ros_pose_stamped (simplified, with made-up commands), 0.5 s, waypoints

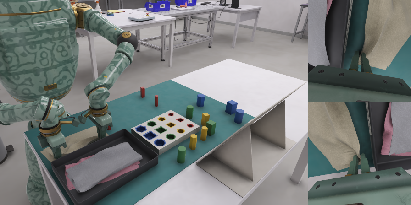R 491 -125 767, -2 0 -100, 100 0 -2, 10. L 490 61 767, -2 0 -100, -100 0 2, 8. Base. Camera 1206 -291 1367, -65 58 -49, 66 75 1
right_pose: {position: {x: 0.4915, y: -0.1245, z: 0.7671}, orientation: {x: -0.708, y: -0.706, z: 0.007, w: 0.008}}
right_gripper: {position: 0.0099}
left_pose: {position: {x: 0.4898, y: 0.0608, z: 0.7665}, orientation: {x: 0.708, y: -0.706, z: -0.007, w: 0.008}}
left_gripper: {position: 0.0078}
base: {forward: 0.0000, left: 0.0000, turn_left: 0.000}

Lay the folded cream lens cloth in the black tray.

right_pose: {position: {x: 0.4975, y: -0.1250, z: 0.7646}, orientation: {x: -0.708, y: -0.706, z: 0.006, w: 0.006}}
right_gripper: {position: 0.0047}
left_pose: {position: {x: 0.4949, y: 0.0617, z: 0.7646}, orientation: {x: 0.708, y: -0.706, z: -0.005, w: 0.002}}
left_gripper: {position: 0.0026}
